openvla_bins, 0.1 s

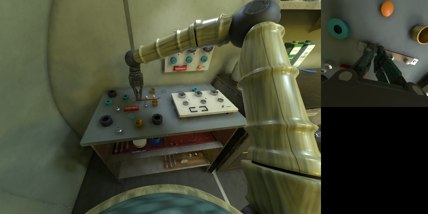R -144 -76 713, 0 77 64, 99 -9 11, 8. Base. Head -8 40. Camera 438, 0 -76 -64

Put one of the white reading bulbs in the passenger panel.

128 128 128 128 128 128 0 128 128 128 128 128
